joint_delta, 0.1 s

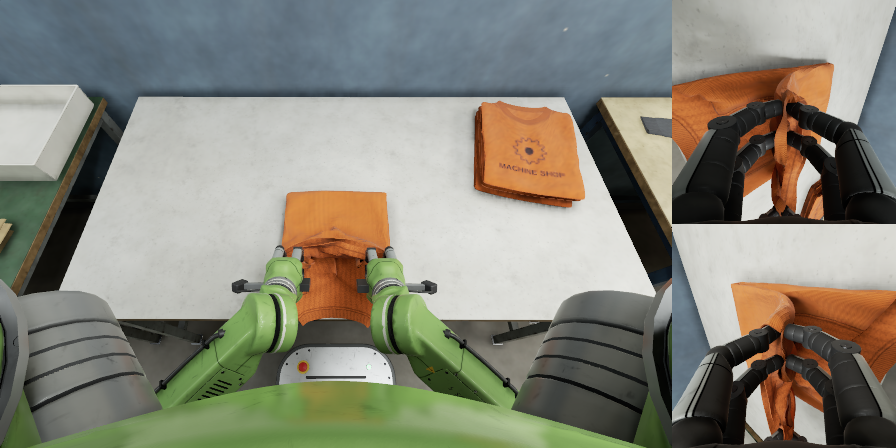R joints -51 -55 34 129 121 97 19, 323 -90 125, 63 1 -78, -78 0 -63, 1, tips 19 -9 146, 18 7 144, -18 8 145, -18 -8 145. L joints -49 -56 34 129 122 96 18, 325 96 126, 63 0 -78, 78 0 63, 0, tips 18 9 145, 18 -7 145, -18 -8 145, -18 8 145. Torso joints 744. Base. Head 0 63. Camera 93 0 771, 45 0 -89, 0 -100 0

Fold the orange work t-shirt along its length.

R436483481491467481589499t500515493i500482492m500481490r500520490 L434494459501464478592500t500487494i500517491m500519491r500481490 T496 B500500500
